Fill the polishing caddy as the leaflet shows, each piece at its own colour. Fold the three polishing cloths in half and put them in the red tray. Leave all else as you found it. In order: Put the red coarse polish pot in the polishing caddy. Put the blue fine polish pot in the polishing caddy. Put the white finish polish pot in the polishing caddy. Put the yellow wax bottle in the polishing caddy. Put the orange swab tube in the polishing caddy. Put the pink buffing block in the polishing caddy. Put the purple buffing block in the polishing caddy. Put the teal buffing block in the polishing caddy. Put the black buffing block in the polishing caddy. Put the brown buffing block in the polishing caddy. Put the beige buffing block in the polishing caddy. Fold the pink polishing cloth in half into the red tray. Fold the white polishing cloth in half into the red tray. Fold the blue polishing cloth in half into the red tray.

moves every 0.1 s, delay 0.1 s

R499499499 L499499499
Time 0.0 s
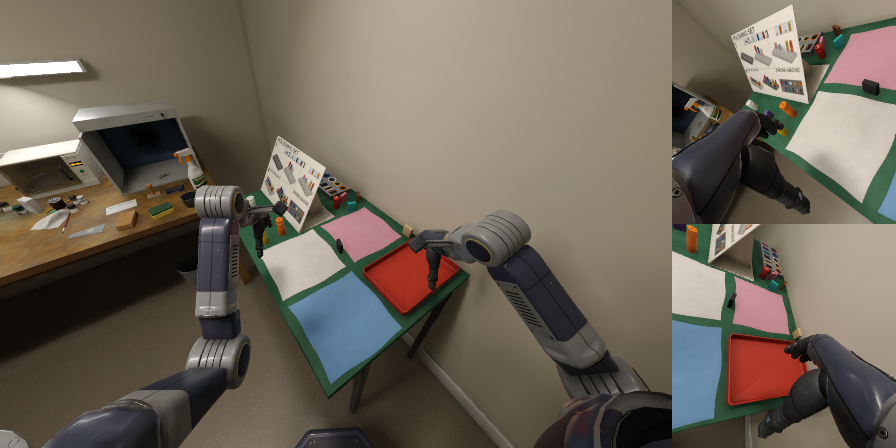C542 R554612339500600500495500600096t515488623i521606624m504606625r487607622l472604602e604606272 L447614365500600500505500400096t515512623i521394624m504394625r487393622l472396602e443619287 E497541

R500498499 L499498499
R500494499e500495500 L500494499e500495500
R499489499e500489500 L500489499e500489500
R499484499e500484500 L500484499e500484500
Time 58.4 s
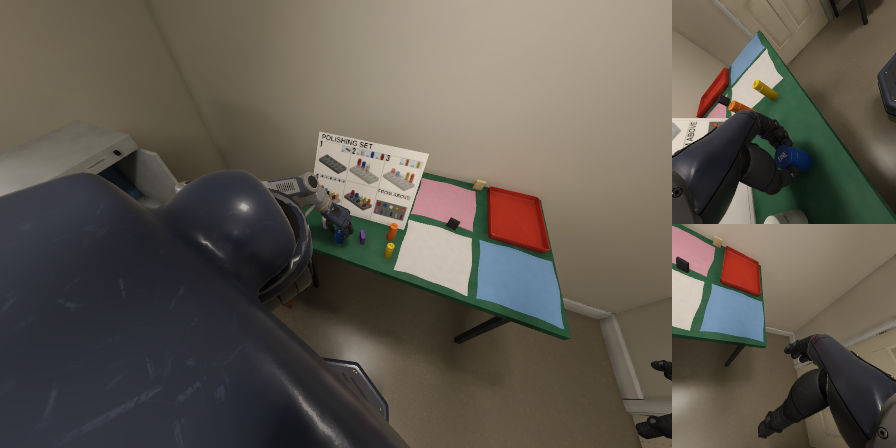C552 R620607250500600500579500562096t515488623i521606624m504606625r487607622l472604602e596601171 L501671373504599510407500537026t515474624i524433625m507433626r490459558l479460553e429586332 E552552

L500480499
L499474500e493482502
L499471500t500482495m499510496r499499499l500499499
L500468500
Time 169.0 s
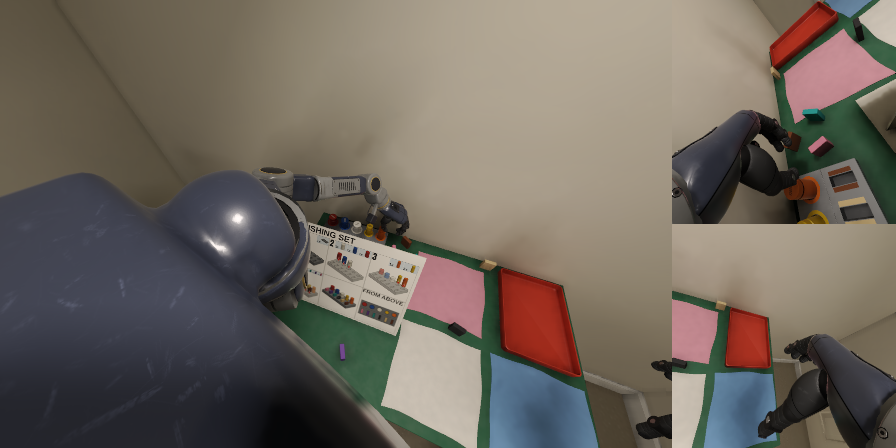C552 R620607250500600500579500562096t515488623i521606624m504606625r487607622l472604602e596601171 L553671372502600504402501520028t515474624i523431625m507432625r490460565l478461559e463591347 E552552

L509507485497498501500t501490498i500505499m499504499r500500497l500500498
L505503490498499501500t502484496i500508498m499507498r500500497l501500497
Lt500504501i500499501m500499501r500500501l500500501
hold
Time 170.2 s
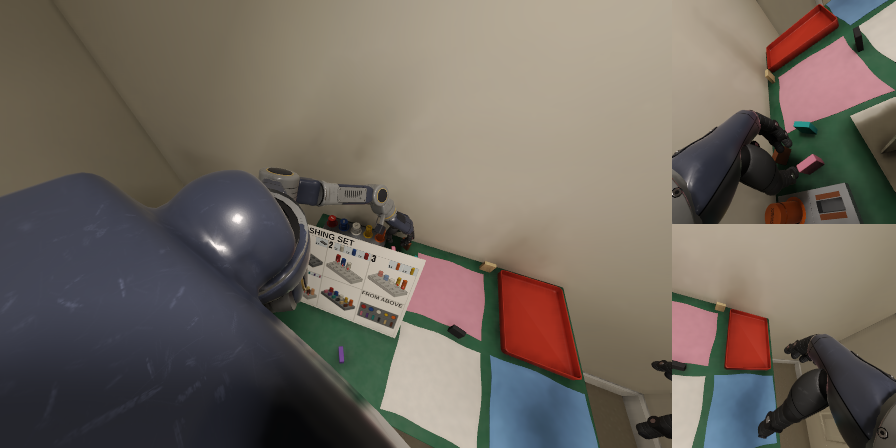C552 R620607250500600500579500562096t515488623i521606624m504606625r487607622l472604602e596601171 L555673365500600500401500517028t515475624i523432626m506432625r490460566l479461559e464591347 E552552

L492499486 B513506500
L492499486 B513506500
L493500487 B512506500
L494499488e494496500 B512506500
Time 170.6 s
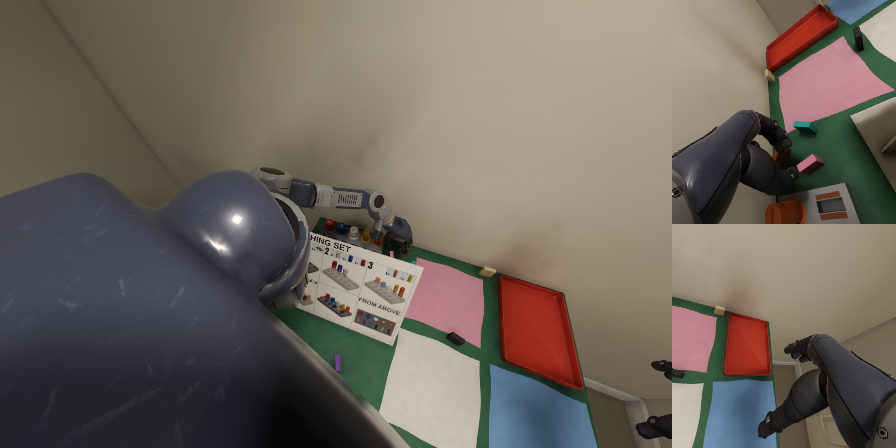C552 R620607250500600500579500562096t515488623i521606624m504606625r487607622l472604602e596601171 L552673359500600500401500517028t515475624i523432626m506432625r490460566l479461559e459590346 E552552

L494499488e496496501 B511505500
L495499491e496497500 B509504500
L496499492e497499500 B507503500
L497499495e499500500 B504502500
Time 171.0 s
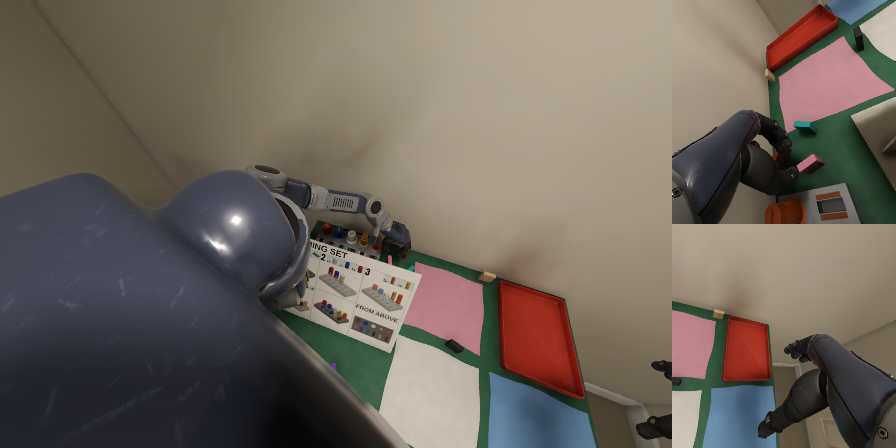C552 R620607250500600500579500562096t515488623i521606624m504606625r487607622l472604602e595601170 L550674354500600500401500517028t515475624i523432626m506432625r490460566l479461559e456589345 E552552

L498499497
hold
hold
hold
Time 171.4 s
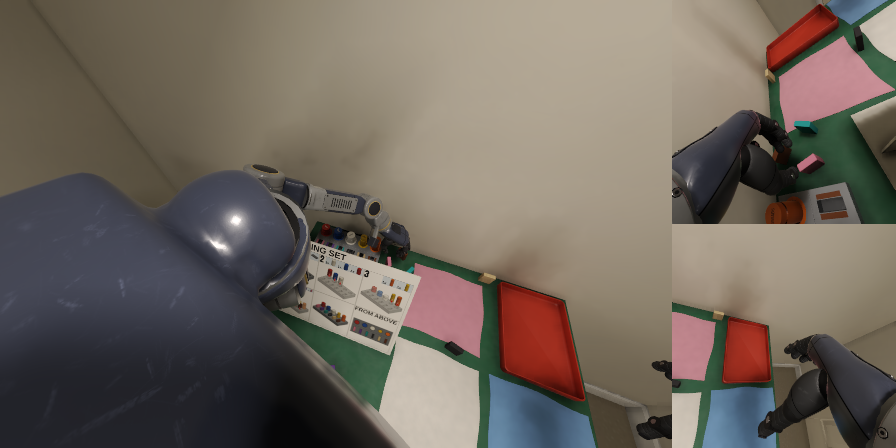C552 R619606250500600500579500562096t515488623i521606624m504606625r487607622l472604602e596601170 L549673354500600500401500517028t515475624i523432626m506432625r490460566l479461559e455589346 E552552

hold
L500505499
L499510499500499500500
L499513498500498500500
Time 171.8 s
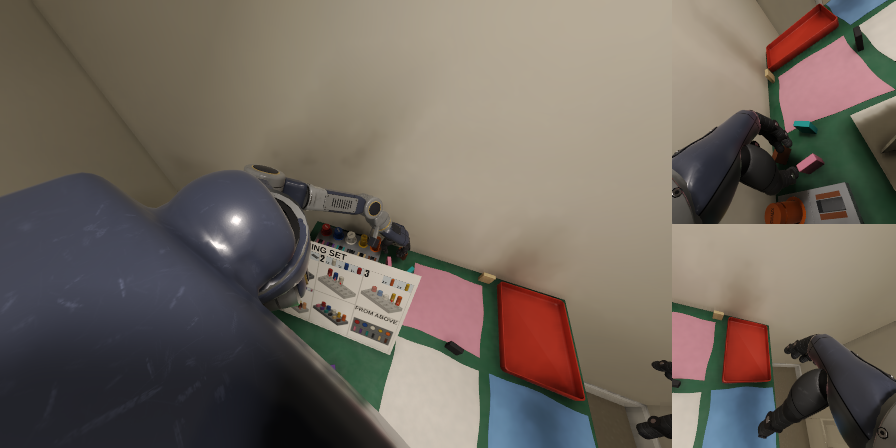C552 R620606250500600500579500562096t515488623i521606624m504606625r487607622l472604602e596601171 L549675354500600500401500516028t515475624i523432626m506432625r490460566l479461559e456590345 E552552

L499515498500498500500
L500518498500498500500
L500520498500498500500
L500519498501498500500e506510496
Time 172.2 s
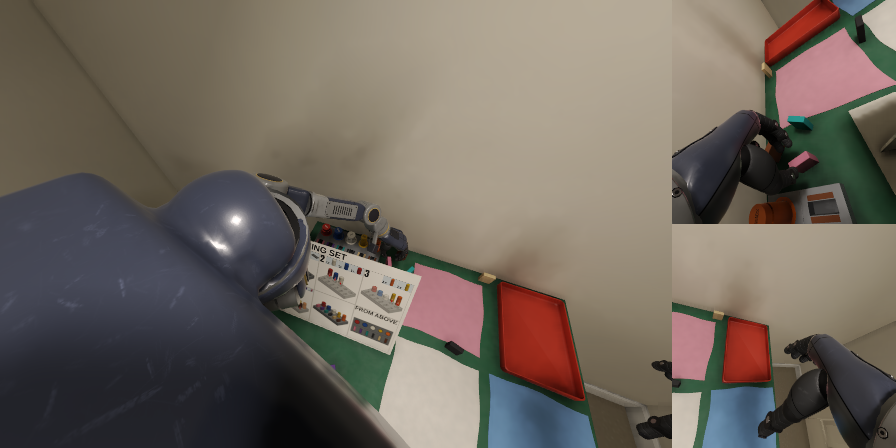C552 R620606250500600500579500562096t515488623i521606624m504606625r487607622l472604602e596601171 L549681353500600500401500514028t515475624i523432626m506432625r490460566l479461559e457594344 E552552

L500517498501498500500e506509496
L499514498500498500500e505509495
L499510499e504507496
L499505499
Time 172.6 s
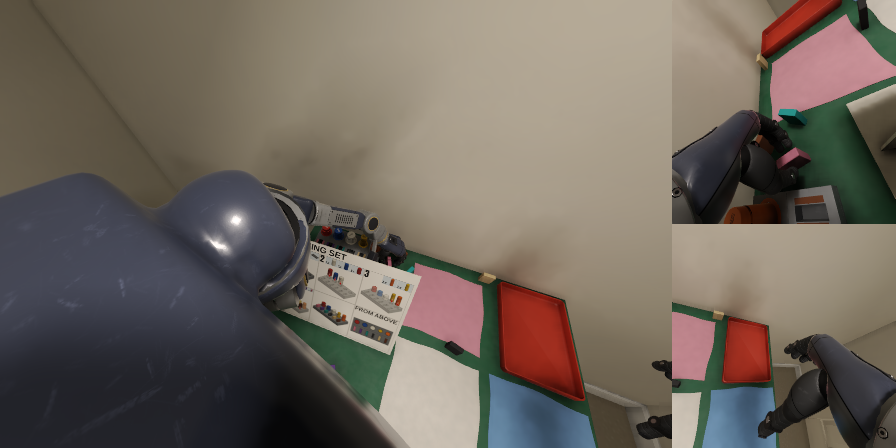C552 R620606250500600500579500562096t515488623i521606624m504606625r487607622l472604602e596601171 L549689353499600500401499511028t515475624i523432626m506432625r490460566l479461559e459599341 E552552

hold
hold
Lt500495500i500506500m500505500
hold
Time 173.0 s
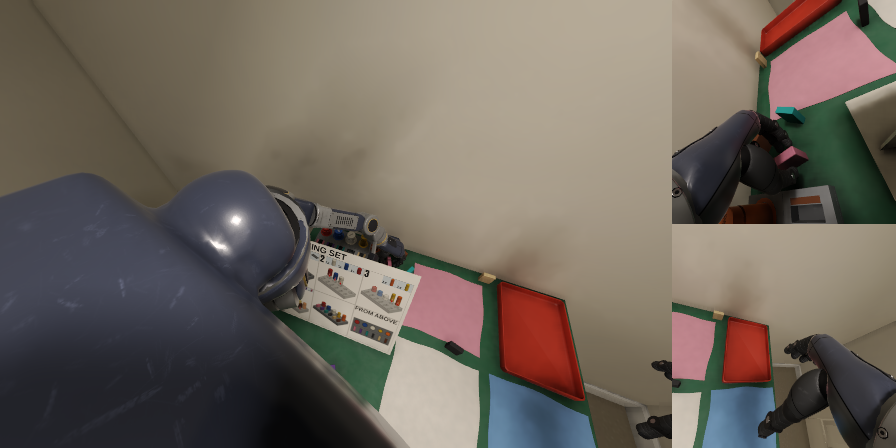C552 R620607250500600500579500562096t515488623i521606624m504606625r487607622l472604602e596601171 L549691353500600500401500510028t515475624i523432626m506432625r490460566l479461559e460600341 E552552

Lt500495500i500507500m500506500
Lt500496500i500507500m500506500
Lt500496500i500507500m500506500
Lt500496500i500507499m500506499
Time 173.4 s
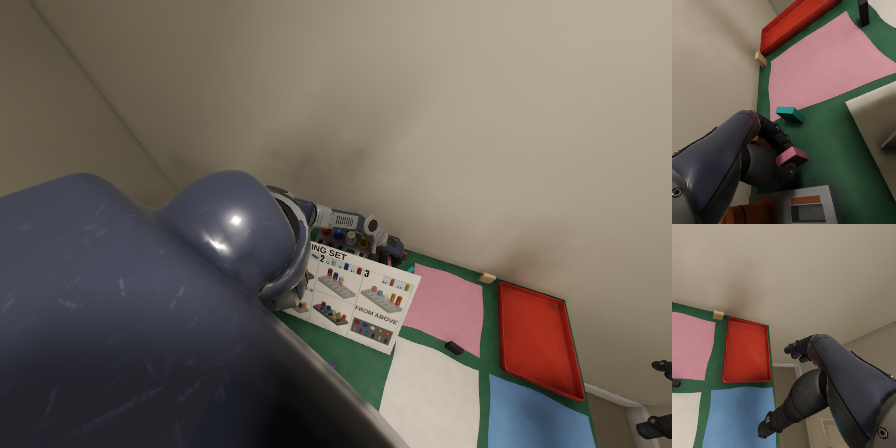C552 R620606250500600500579500562096t515488623i521606624m504606625r487607622l472604602e596601171 L549691353500600500401500510014t515469624i523441626m506440626r490460566l479461559e460599341 E552552

Lt500501500i500503499m500506500
Lt500496499i500504499m500502499
Lt501489497i499505498m499503498r500500499l500500499
Lt502483495i499507498m499504497r500500497l501500497
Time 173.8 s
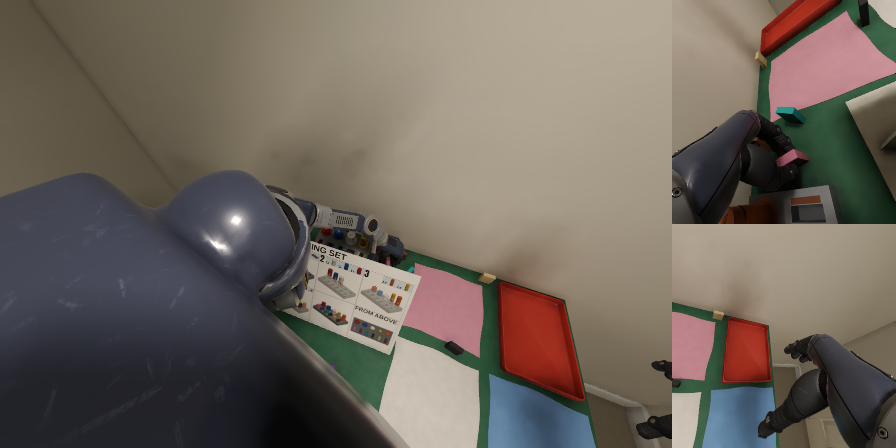C552 R620606250500600500579500562096t515488623i521606624m504606625r487607622l472604602e596601171 L549691353500600500401500510012t515470625i524444626m507443626r490460566l479461559e460599341 E552552

Lt502483495i498507497m499506497
L500500499i498508497r500500497
Li498509497m500507497r500500497l500500497
hold
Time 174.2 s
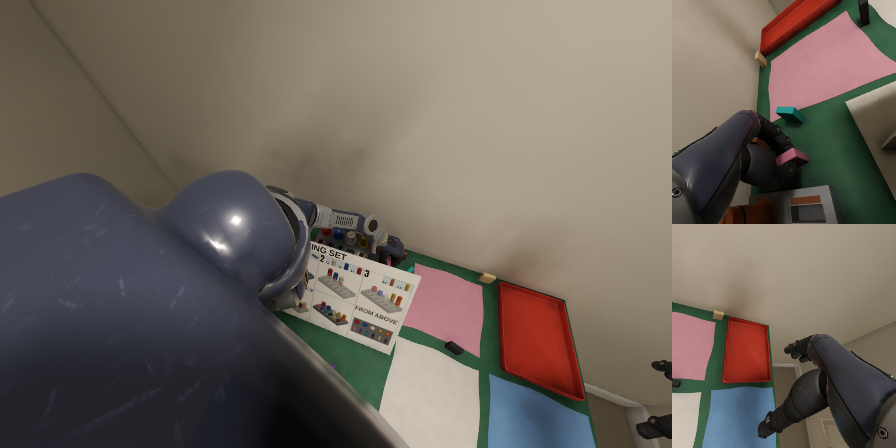C552 R620606250500600500579500562096t515488623i521606624m504606625r487607622l472604602e596601171 L549691353500600500401500510010t515467624i524444626m506443625r490460562l479461557e460600341 E552552

Lr500500497
Lr500500497l500499498
hold
hold
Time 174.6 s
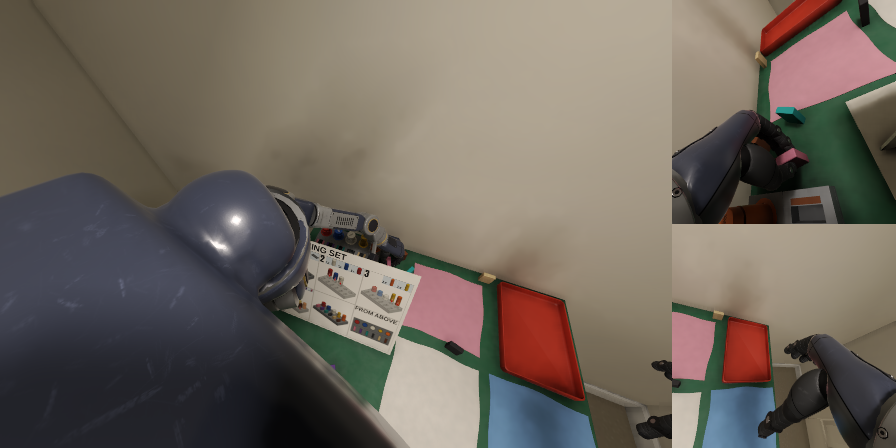C552 R620606250500600500579500562096t515488623i521606624m504606625r487607622l472604602e596601171 L549691353500600500401500510009t515468624i524444626m506443625r491460559l479460553e460600341 E552552

Lr499499498l500499498
hold
L499499500
L499497500r500498499l500499499
L499496499
L499495499
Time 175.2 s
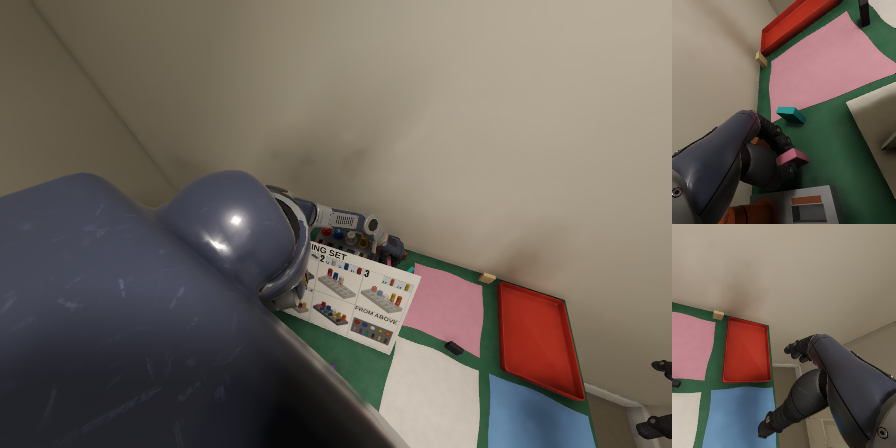C552 R620606250500600500579500562096t515488623i521606624m504606625r487607622l472604602e596601171 L549690353499600500401500510009t515468624i524444626m506443625r490458556l478458551e459599341 E552552

L500493499
L500491499
L499490499
L499488500
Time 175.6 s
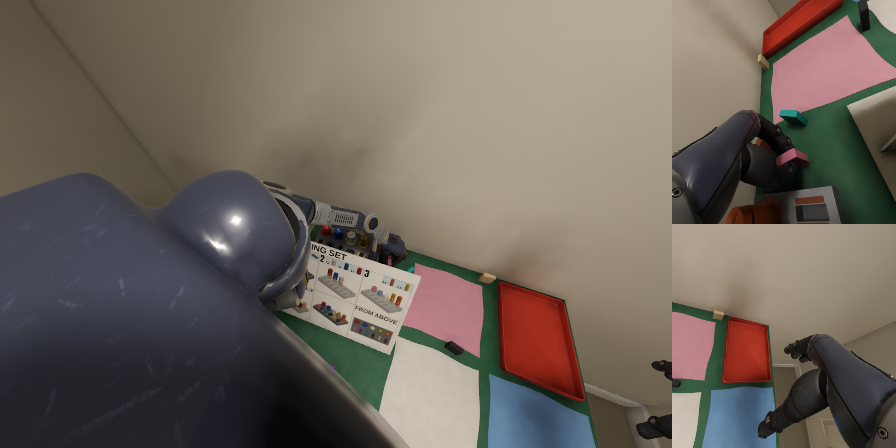C552 R620606250500600500579500562096t515488623i521606624m504606625r487607622l472604602e596601171 L549687353500600500401500510009t515468624i524444626m506443625r490458556l478458551e459598342 E552552

L499485499
L499483499e497487507
L498483500e497486507
L498483500
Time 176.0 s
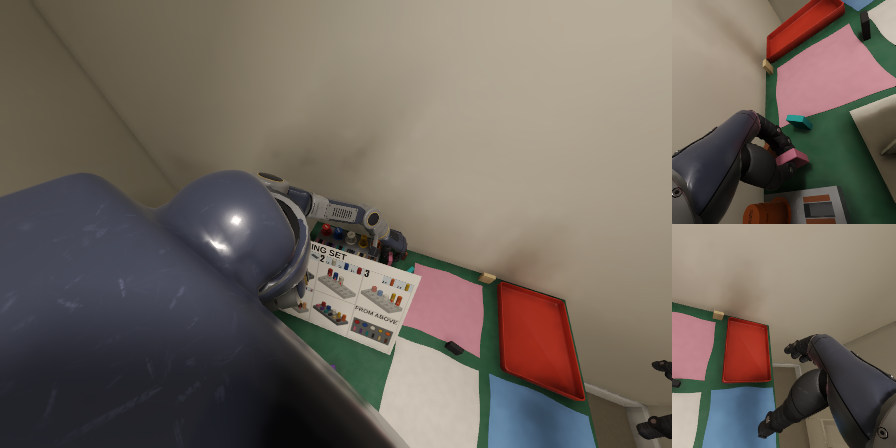C552 R620606250500600500579500562096t515488623i521606624m504606625r487607622l472604602e596601171 L549680353500600500401500510009t515468624i524444626m506443625r490458556l478458551e457591345 E552552

L498485500
L497488500
L494491501500503500500
L491493502500506500500
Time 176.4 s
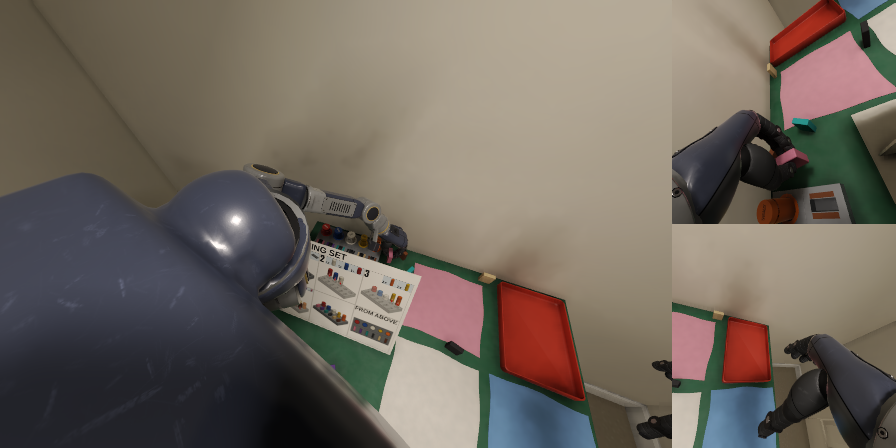C552 R620606250500600500579500562096t515488623i521606624m504606625r487607622l472604602e596601171 L548675353500600500401499512009t515468624i524444626m506443625r490458556l478458551e454588346 E552552

L486494503500508499500
L481495504500508499500
L475495506500508500500
L472495507500509500500e485499494
